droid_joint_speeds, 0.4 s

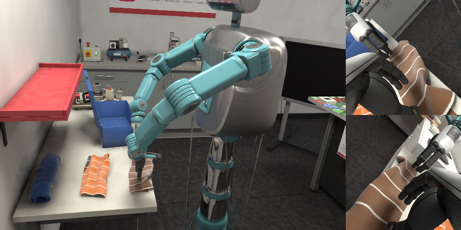R joints 57 29 -104 77 98 -25 -50, 385 -72 60, 0 1 -100, 13 99 1, 45, tips 15 17 124, 21 77 125, 4 78 125. L joints 73 21 -134 66 -15 27 71, 402 113 61, 0 -1 -100, 10 99 -1, 44, tips 15 -19 124, 21 -77 125, 4 -78 125. Torso joints 539. Base. Camera 512 1192 768, -20 -91 -37, -98 19 6

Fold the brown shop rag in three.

[-0.23, -0.12, 0.18, -0.32, 0.20, -0.07, -0.45, 0.65, 0.001, 0.013, -0.001, 0.000, -0.006, 0.000, -0.001, -0.007, 0.000, -0.27, -0.07, 0.13, -0.39, 0.03, 0.17, -0.16, 0.57, 0.000, 0.001, 0.001, 0.000, 0.005, 0.000, 0.000, 0.004, -0.001, 0.000, 0.000, 0.000, 0.000]
